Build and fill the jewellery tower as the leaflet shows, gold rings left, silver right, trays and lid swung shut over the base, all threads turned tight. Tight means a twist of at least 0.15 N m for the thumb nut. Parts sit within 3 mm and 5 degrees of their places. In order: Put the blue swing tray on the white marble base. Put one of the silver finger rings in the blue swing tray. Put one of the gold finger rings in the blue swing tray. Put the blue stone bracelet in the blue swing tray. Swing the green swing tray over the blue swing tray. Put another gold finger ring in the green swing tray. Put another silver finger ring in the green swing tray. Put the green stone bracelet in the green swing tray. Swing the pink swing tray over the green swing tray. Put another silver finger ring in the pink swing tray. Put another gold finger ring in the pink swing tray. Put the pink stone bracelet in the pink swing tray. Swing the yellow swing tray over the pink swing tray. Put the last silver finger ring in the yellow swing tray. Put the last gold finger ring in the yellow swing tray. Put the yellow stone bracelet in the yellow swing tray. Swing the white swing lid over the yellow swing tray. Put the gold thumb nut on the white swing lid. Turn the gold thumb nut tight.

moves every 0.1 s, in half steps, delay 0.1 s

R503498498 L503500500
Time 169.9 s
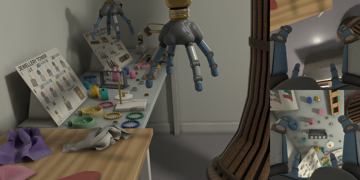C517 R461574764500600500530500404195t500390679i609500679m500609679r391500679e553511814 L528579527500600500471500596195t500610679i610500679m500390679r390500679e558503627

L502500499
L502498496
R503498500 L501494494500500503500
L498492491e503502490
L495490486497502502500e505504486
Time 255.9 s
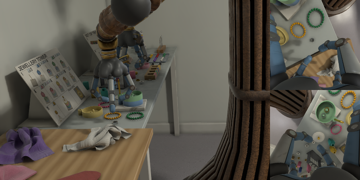C517 R486602681499600500406499534027t500476663i645500659m500523662r358500661e509542779 L469618602499600500600501497038t500529663i646500657m500471663r355500659e495519504

R512504624502484499500r497500497e596456593 L583524543500566500500e462500536
R515514625502482499500e601456584 L575542539502560499500
R513516623502482499500e604456574 L565558533500550497500
R512516622502484499500e604456564 L548562524499538498500
R512516622502484499500e600450555 L533556517500526500500
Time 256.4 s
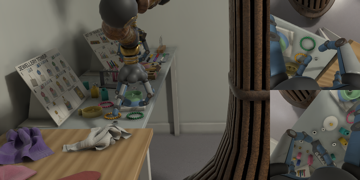C517 R488605718500600500401500516027t500476663i646500657m500523662r354500658e542527807 L489631613500600500581500442038t500529663i646500657m500471663r355500659e485523516

R512516622502484499500e598450546 L522542509502514499500
R514516620500484500500e595452536 L512526503502508499500
R513516619500484500500e589456528 L506510501
R511516620500484500500e579456521
R512516622503484500500 L500500497
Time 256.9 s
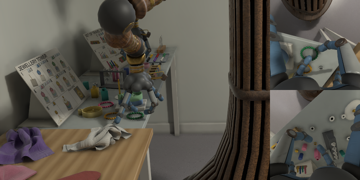C517 R491610748500600499400500501027t500476663i646500657m500523662r354500657e564516816 L492638615500600500576500436038t500529663i646500657m500471663r355500659e484527519

R512514622503484500500
R513514619501484502500
R513516619501484502500e551472504
R514516620502484499500e537476502
R512514622502484499500e531478501
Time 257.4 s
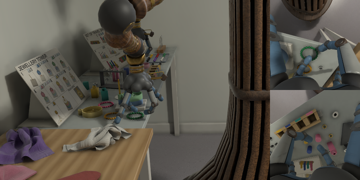C517 R493615781500600499401500485027t500476663i646500657m500523662r354500657e582507819 L492638615500600500577500436038t500529663i646500657m500471663r355500659e484527519

R511514620501484502500e527486499
R513516619501484502500e520488500 L502500499
R513516619503482500500
R513514619503482500500
R513516616501484502500
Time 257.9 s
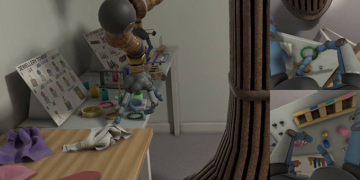C517 R496619815500600499405500469027t500476663i646500657m500523662r354500657e589503819 L492638615500600500577500436038t500529663i646500657m500471663r355500659e484527519

R511518610501486502500e494512499
R510520593503488500500e487512500
R507520572503490500500e484516499
R505516546503494500500
R504508525503496500500
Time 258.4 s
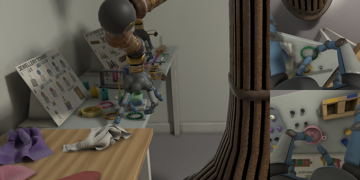C517 R498625841500600499409500458027t500476663i646500657m500523662r354500657e589507818 L492638615500600500577500436038t500529663i646500657m500471663r355500659e484527519

R502502509
hold
hold
hold
hold
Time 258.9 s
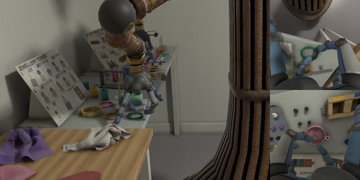C517 R498626843500600500410500457027t500476663i646500657m500523662r354500657e588508818 L492638615500600500577500436038t500529663i646500657m500471663r355500659e484527519

hold
hold
R500496497 L500500497
R499496496
L502500496
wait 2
Rm500501501
Rt500490507i495500504m500511508r505500504
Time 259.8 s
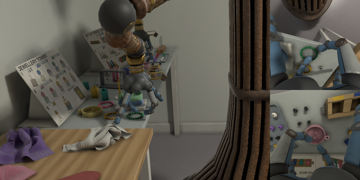C517 R498626843500600500410500457027t500476663i646500657m500523663r354500657e588508818 L492638614500600500577500436038t500529663i646500657m500471663r355500659e484527518

Rt500465518i484500512m500538519r516500512
Rt500439518i472500518m500566518r528500518
Rt500433508i470500517m500569508r530500517
Rt500455498i479500510m500546498r521500510
Rt500474495m500525495
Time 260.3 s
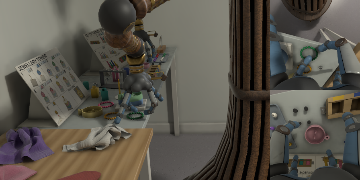C517 R498626843500600500410500457179t500401682i614500677m500599682r387500678e588508818 L492638614500600500577500436038t500529663i646500657m500471663r355500659e484527518

hold
Rt500495499
L500500497t500497500m500502500
L500510497t500495500m500505500
L502520499500502500500
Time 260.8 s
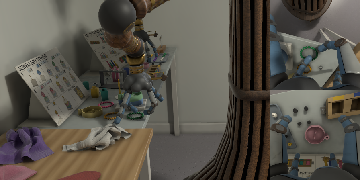C517 R498626843500600500410500457195t500390679i611500678m500609679r390500679e588508818 L492638614500600500577500436035t500527663i646500657m500472663r355500659e484527518

L502522499t500496500m500505500
L502518499t500496500m500505500
L502512499t500496500m500505500
L502508499t500495500m500505500
Lt500495500m500505500
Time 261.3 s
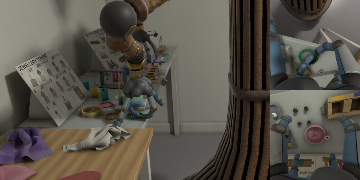C517 R498626843500600500410500457195t500390679i611500678m500609679r390500679e588508818 L492643614500600500576500435021t500520663i646500657m500480663r355500659e485530519

Lt500495500m500505500
Lt500495500m500505500
Lt500495500m500505500
Lt500495500m500505500
Lt500495500m500505500
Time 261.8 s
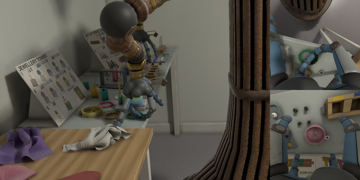C517 R498626843500600500410500457195t500390679i611500678m500609679r390500679e588508818 L492643614500600500576500435006t500512663i646500657m500487663r355500659e485530520

Lt500500499m500502498
Lt500498497i497500503m500504496r501500500
L500500497i493500506m500505495r505500504
L502494499t500497498i493500506r507500506
L502484499i492500506r505500504
L504470499i492500506m500504498r504500503
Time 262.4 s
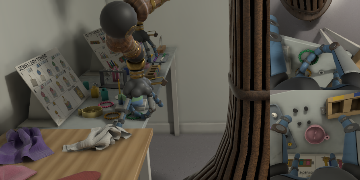C517 R498626843500600500410500457195t500390679i611500678m500609679r390500679e588508818 L492643614500600500576500435002t500511662i641500662m500489662r363500665e485530519

L512454506499500498500i492500506
L528434524498500497500i492500505e474480522
L539424541494502495500e457484546
L538426559491502492500i495500503m500505497r502500501e446496574
L523438576489504488500i494500503
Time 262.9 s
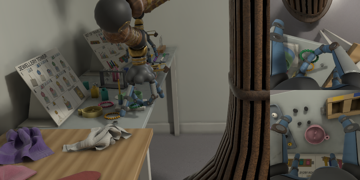C517 R498626843500600500410500457195t500390679i611500678m500609679r390500679e588508818 L497629619502600498576497435002t500511662i629500671m500489663r367500668e480525523

R502498499 L494460588489504488500i494500503r502500501
L471478590490502487500r504500503
L459490579493502490500i497500501m500505496r505500503
L461498558495502494500r503500502e472498569
L473506533498502497500r500501500
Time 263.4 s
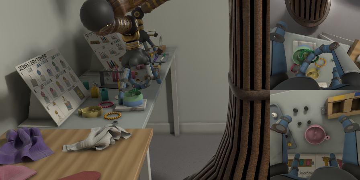C517 R498627843500600500410500457195t500390679i611500678m500609679r390500679e588508818 L493619643513598488573482434002t500511662i621500674m500489663r373500672e464527552

L484510515r501500500
L494506505r501500500
hold
Lr503500502
hold
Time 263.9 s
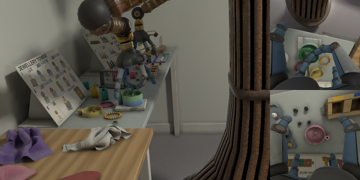C517 R498626843500600500410500457195t500390679i611500678m500609679r390500679e588508818 L490620646514598487572481433002t500511662i620500674m500489663r374500672e464528555

hold
L500512500
L500526500
L502528499r499500499
L503522498
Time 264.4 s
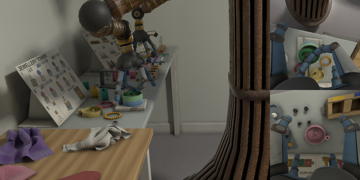C517 R498626843500600500410500457195t500390679i611500678m500609679r390500679e588508818 L489624647514598487572481434002t500511662i621500674m500489663r377500674e464529555

L500514497
L500508497r502500501
hold
hold
hold
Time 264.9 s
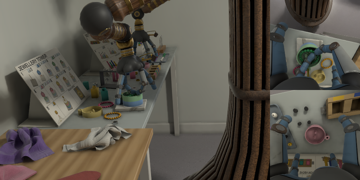C517 R498626843500600500410500457195t500390679i611500678m500609679r390500679e588508818 L489627646514598487572481433002t500511662i621500674m500489663r378500674e465531556

R500502497t500506500i493500501m500495500r506500501
R502506496t500511500i488500501m500489500r512500501
R503508498t500511500i488500500m500489500r512500500
R502508499t500509499i489500499m500490499r510500499
R500510497500502500500t500506499i490500499m500490499r510500499
R502512496t500505500i489500500m500489500r511500500
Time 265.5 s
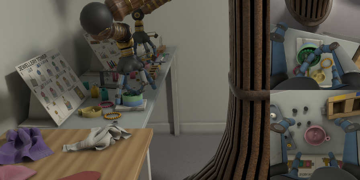C517 R498628843500600500410500457173t500403679i596500679m500596679r404500679e587509818 L489627646514598487572481433002t500511662i621500674m500489663r378500674e465531556

R502516496t500506500i488500500m500488500r512500500
R502516496501502502500t500507500i487500500m500488500r512500500
R503516498t500508500i488500500m500488500r512500500
R503516498t500509500i488500500m500488500r512500500
R502516499t500509500i488500500m500488500r512500500
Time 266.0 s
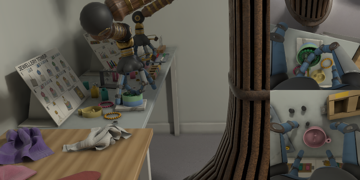C517 R498633842500600500409500459145t500414679i577500679m500578679r422500679e587513817 L489627646514598487572481433002t500511662i621500674m500489663r378500674e465531556

R502514499t500509500i488500500m500488500r512500500e483508501
R502512499t500509500i488500500m500488500r512500500
R500508497t500509500i488500500m500488500r512500500
R502506496t500512500i488500500m500488500r512500500
R502504499t500512500i495500500m500490500r511500500
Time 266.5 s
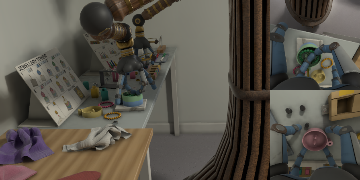C517 R498638842500600500409500459112t500428679i560500679m500560679r440500679e585515817 L489627646514598487572481433002t500511662i621500674m500489663r378500674e465531556

R502502499t500512500i495500500m500495500r505500500
Rt500512500i499500500m500499500r499500500
Rt500499500m500498500r502500500
Rt500503499i489500497m500488497r513500497
Rt500513496i474500492m500473491r528500491 Lt500498499m500504497r501500500
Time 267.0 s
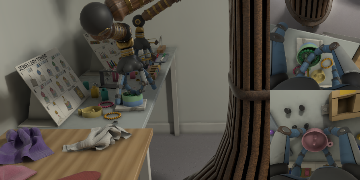C517 R498638842500600500409500459089t500444679i554500679m500553679r446500679e585515817 L489627646514598487572481433002t500511662i621500674m500489663r378500674e465531556

R502494499t500525491i461501484m500461483r540501483 L502500499501500502500t500499500m500501499
R502486499t500525491i460502483m500462483r541502482 L502500499502500503500t500501500m500499500r499500500
R502470493t500524492r540502483 Lt500502500m500499500r499500500
R502454486500502500500 L502498496t500503500m500498500
R499436466500506500500i461501484 L502494496t500503500m500497500
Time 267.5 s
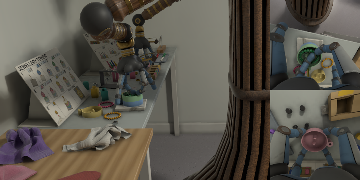C517 R498635842500600500409500459084t500446678i552499678m500549678r449499678e587512818 L489627647512599488572483433004t500512662i621500674m500488663r378500674e465531555

R495428441500510500500e510454507 L503488498t500506500i509500495m500493500r491500495
R493438412499514498500e506460505 L502472496t500511500i514500492m500489500r485500490
R492456390499518498500e500478503 L503456490502504499500t500515500i515500491m500485500r486500490
R491472379498522501500e494488502 L507440472503516500500t500516502i513500491m500483502r488500491
R491480376498522501500 L512434450502528503500t500510502i511500492r490500492
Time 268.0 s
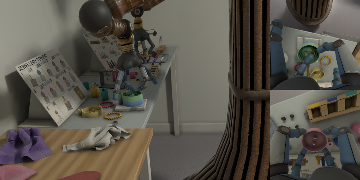C517 R496621824500600501405500469083t500446678i552499678m500549678r449499678e590504819 L489621646512599488572483432027t500524662i633500667m500477663r366500667e464528553

R491482373497520500500 L512452420504544505500i509500493m500493501r492500494e505434434
R491482373499520498500 L508480396505558504500e519430413
R491482376499522498500 L497498384507564502500r498500498e534428399
R490482374497522500500 L486504385507566502500e542424397
R489482377497520500500 L474506389508566501500e550416404
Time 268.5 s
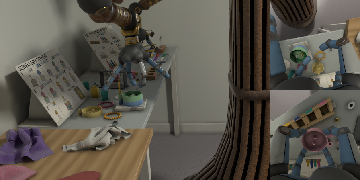C517 R494616790500600501401500489083t500446678i552499678m500549678r449499678e586504819 L491612624504599490536489407049t500534664i645500658m500465664r355500658e469511533

R489484377500520500500 L462504393507564500500
R491484379500522500500 L445504398507562500500
R491482376497522500500 L438504406507560500500
R491482376497520500500e423542485 L441504419506552498500
R491484376500520500500e413542481 L447502437504540499500
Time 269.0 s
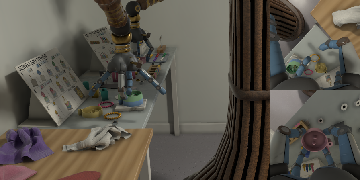C517 R491611757500600500401500510083t500446678i552499678m500549678r449499678e572514817 L479614596499600497476497403050t500534664i645500658m500465664r354500658e484487510

R491484379500520500500e407546473 L461500459503526498500
R491484379500522500500e403552466 L476500475502516499500
R492484378499522498500e400556458 L490500490
R492484378497520500500e396554446
R492484378498520501500e396552439
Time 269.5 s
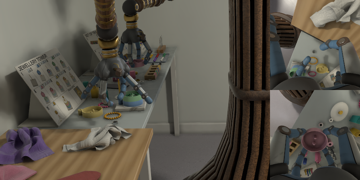C517 R489607720500600500405500532083t500446678i552499678m500549678r449499678e542530806 L469614586500600500454500411050t500534664i645500658m500465664r354500658e488478507

R492484378500522500500e393552428
R492484378500522500500e395550419
R491484379498520501500e401546410 L502498499
R491484379498520501500e406542403
R491484379498520501500e411538397
